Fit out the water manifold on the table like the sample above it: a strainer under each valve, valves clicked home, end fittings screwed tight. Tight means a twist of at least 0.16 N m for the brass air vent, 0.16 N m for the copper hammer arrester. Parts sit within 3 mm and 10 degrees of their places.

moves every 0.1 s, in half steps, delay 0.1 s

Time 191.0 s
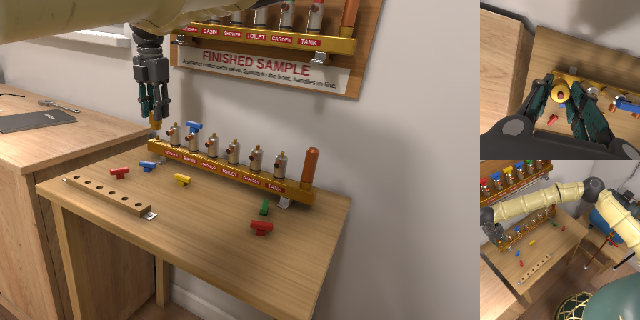C524 R446558449504600508588500453034e505480342

R500510500
hold
R501500498
hold
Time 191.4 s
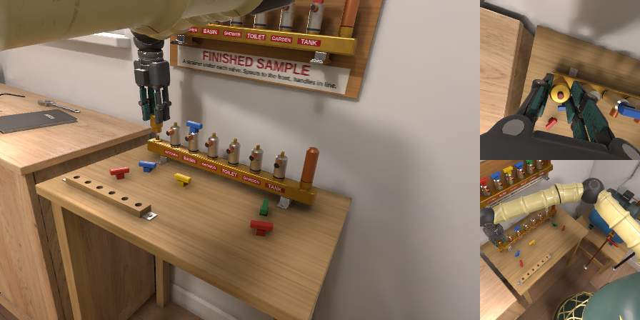C524 R446559449504600508588500453034e505481342

hold
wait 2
R500504500
R500510500
R500516500
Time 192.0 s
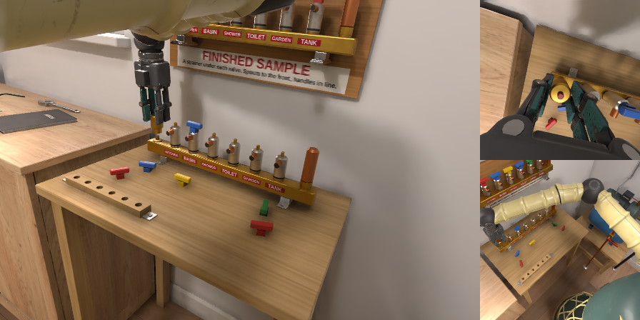C524 R446560449504600508588500453034e505481342

R498518499
R500514497
R500510497
R500506500
